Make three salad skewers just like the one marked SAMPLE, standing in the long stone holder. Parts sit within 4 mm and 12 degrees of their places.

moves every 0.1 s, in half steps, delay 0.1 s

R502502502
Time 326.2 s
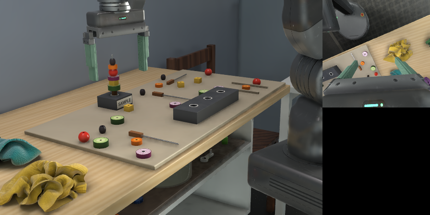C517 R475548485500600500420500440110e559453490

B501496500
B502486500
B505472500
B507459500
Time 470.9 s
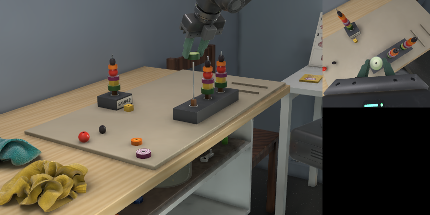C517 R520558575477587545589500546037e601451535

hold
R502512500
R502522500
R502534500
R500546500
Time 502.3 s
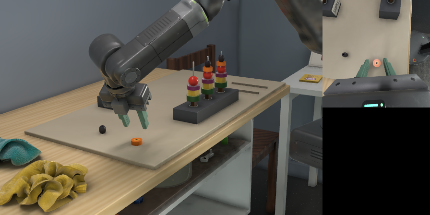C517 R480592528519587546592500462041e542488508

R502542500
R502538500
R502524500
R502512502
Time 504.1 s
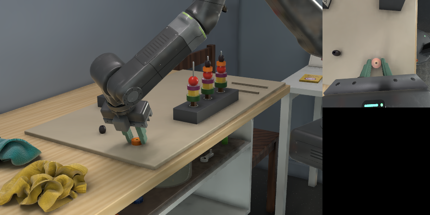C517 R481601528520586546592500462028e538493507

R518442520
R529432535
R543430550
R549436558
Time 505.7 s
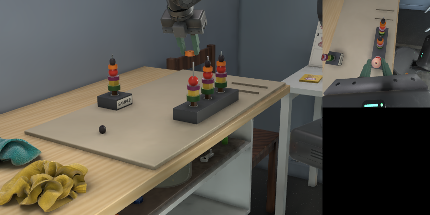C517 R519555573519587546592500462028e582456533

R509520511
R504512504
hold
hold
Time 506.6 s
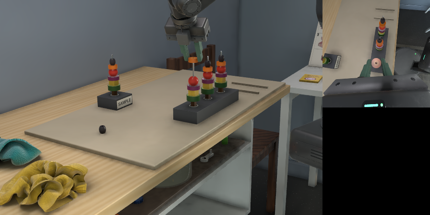C517 R521561575520587546592500461028e581457534

R502546502
R502542502
R502530500500500500512
R502516500
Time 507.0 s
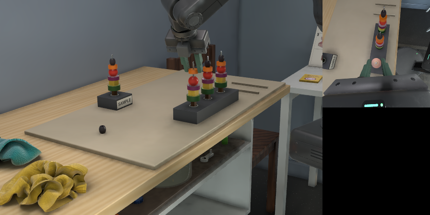C517 R521569575520586546592500462028e575459534

hold
hold
hold
hold
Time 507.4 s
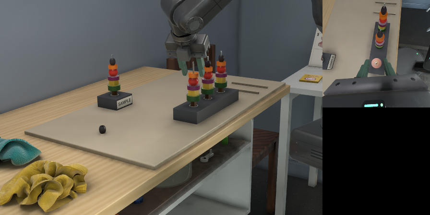C517 R521571575520586546592499461040e574460534

R495490484
R485480467
R462484455
R437496452500500502494
R418516455
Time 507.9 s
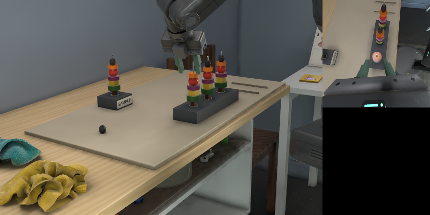C517 R516568569520586546592500462040e573460531

R408532464
R405540471
R405540471
R407540470
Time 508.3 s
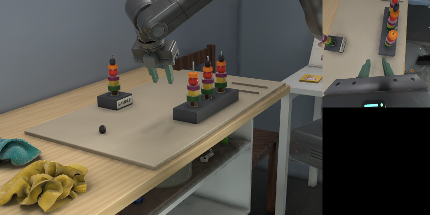C517 R496573561520586546592500461034e558470527

R407540468
R407538470
R409536470
R417534473
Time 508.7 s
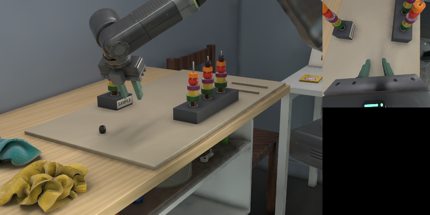C517 R475581554520586546592500461034e541485523

R430530476
R450528484
R469526489
R486520495
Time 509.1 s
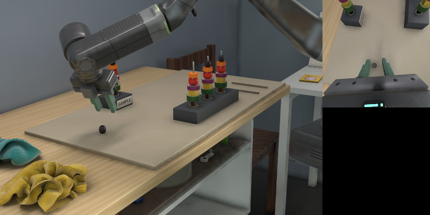C517 R459588549520586546592500461034e530500520

R496512498
hold
hold
hold
R502512500500500500497
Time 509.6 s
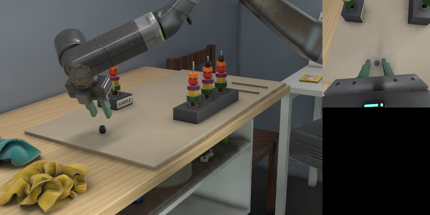C517 R456591549519587546592500461034e529504520

R502526502500500500496
R502538502
R504542500500500500497
R504536500
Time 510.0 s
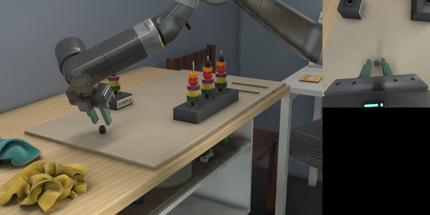C517 R456597549519586546592500461027e527506520

R502524500
R502512500
hold
hold
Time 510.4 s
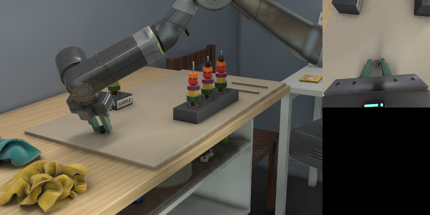C517 R456602549519586546592500461027e526509519

R502500500500500500497
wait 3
R504500500500500500496
hold
R502500500500500500497
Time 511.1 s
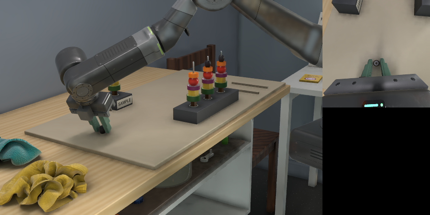C517 R456602549520586546592500461023e526509519

hold
R502500500500500502497
hold
hold
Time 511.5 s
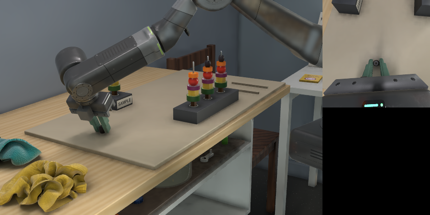C517 R456602549519586546592500461018e526509519

hold
R506480501
R512458505
R531438513
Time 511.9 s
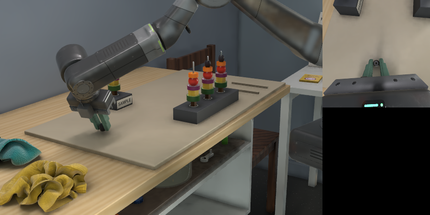C517 R457599549519587546592500462018e526508519

R552432521
R569432528
R579438533
R585440534
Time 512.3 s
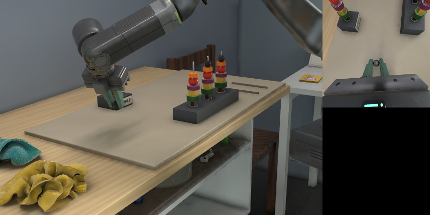C517 R469584554519587546592501462018e536492522

R586440536
R584440537
R583442535
R585442534
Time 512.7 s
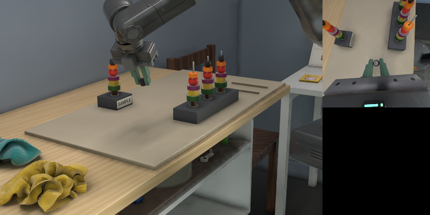C517 R489569562519587546592501462018e556471528

R586442536
R586446536
R586452536
R582466535
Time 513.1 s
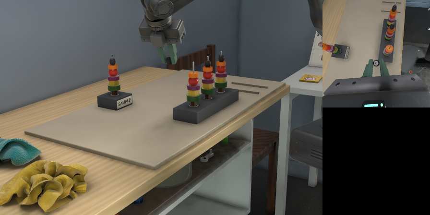C517 R506559569518587546592501462018e569462531

R573480529500500498500
R554500521
R535516515
R517520509
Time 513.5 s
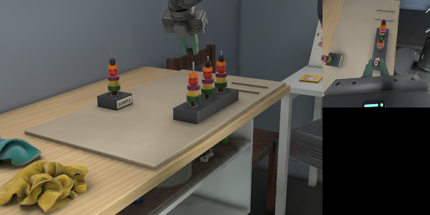C517 R520556575519587546592500462018e583456534

R506514503
hold
hold
hold
R502510500
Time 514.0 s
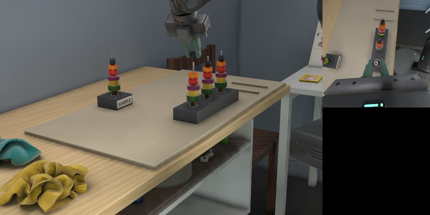C517 R521558575519587546592500462018e583456534

R502520500
R502530500
R502536500
R502538502
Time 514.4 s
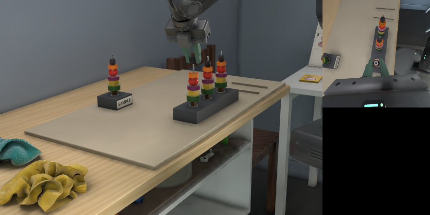C517 R521563575520587546592500462018e579457534

R500534502500500500513
R502520500
R502508500
hold
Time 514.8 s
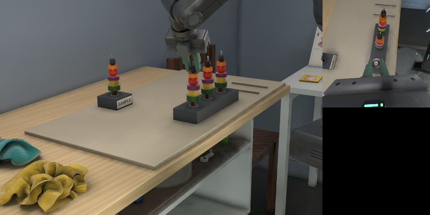C517 R521568575520586546592500462022e576459534

hold
hold
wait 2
R497492488
R492480475
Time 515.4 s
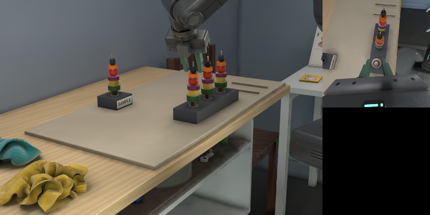C517 R521568575520587546592499461031e576459534

R489462463
R486446459
R489430465
R491422473500500500540
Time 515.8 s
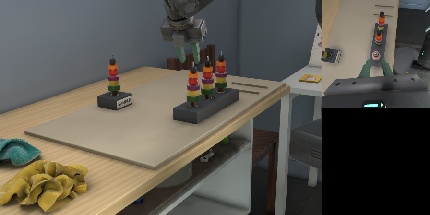C517 R517556566519586546592500462031e581457531

R494422478500500500540
R494432482500502500540
R495450488500500500540
R497468492500500500540
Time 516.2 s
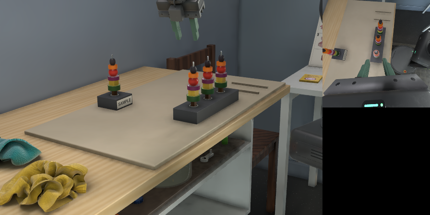C517 R515541562519587546592500461048e587455530

R500484498500500500540
R502496500500500500539
hold
hold
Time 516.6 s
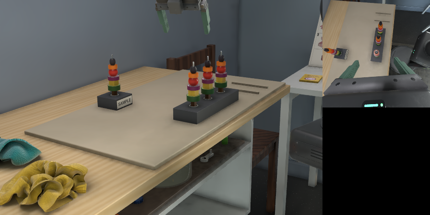C517 R515538561519587546592500461109e588454530

hold
hold
hold
hold
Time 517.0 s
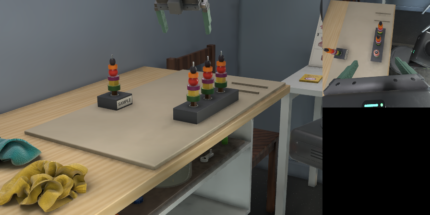C517 R515538561519587546592500461110e588454530

R502502502
hold
hold
hold
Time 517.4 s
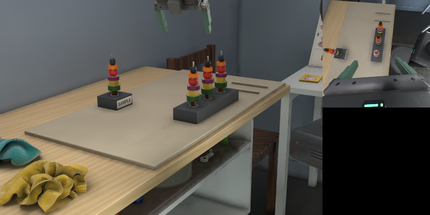C517 R515538561519587546592500461110e588454530

done
